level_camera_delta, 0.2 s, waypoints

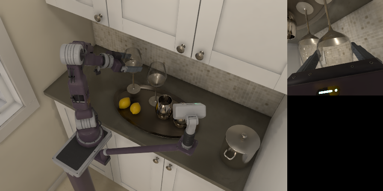R -50 960 1040, 75 48 46, -52 0 86, 98. Camera 2116, 0 76 65, 100 0 0

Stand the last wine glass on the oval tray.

R503539489500504500490
